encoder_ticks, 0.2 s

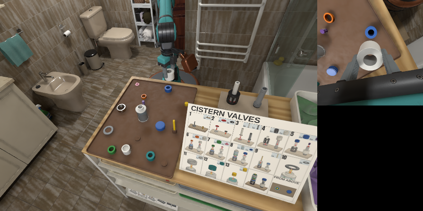R joints 10 -8 100 0 88 -49, 563 -87 159, 0 -1 -100, -64 77 0, 49. Base. Camera 1304 -191 737, -67 2 -74, 15 98 -11
2157,1953,3186,2043,3053,1489,49,0,0,2048

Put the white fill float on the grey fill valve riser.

2083,1982,3140,2049,3070,1563,39,0,0,2048
